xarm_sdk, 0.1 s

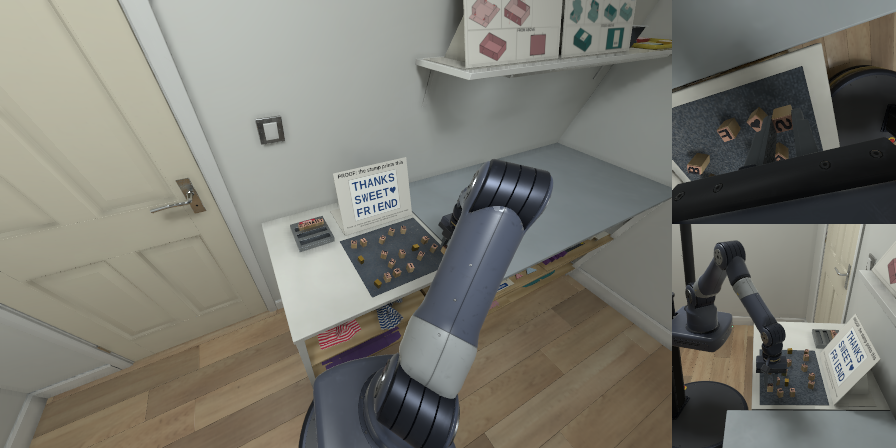R 473 -344 63, 1 0 -100, -97 -23 -1, 21. Base. Camera 22 139 702, 70 -11 -70, -16 -99 0
arm.set_servo_cartesian([473.3, -344.0, 63.1, -179.3, -0.4, -76.6])
arm.set_gripper_position(160)
base.move(0.0, 0.0, 0.0)

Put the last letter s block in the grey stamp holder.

arm.set_servo_cartesian([488.0, -300.3, 88.2, -179.4, -0.4, -62.3])
arm.set_gripper_position(0)
base.move(0.1, 0.0, 0.0)
